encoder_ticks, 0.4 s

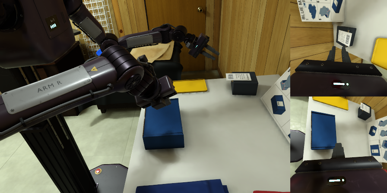R joints 31 60 -46 114 -52 -10 23, 470 -128 1037, 31 57 -76, 93 0 38, 0. L joints 23 12 9 69 -31 -34 -80, 721 295 995, 80 -18 -57, -56 13 -82, 20. Torso joints 884. Base. Camera 486 -655 1405, -13 83 -54, 99 6 -15
2398,2736,1530,3349,1455,1940,2311,0,2305,2187,2150,2833,1691,1660,1138,20,884,0,0,2048

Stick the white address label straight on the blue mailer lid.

2404,2737,1528,3351,1452,1941,2316,0,2307,2186,2152,2835,1689,1656,1138,20,853,0,0,2048
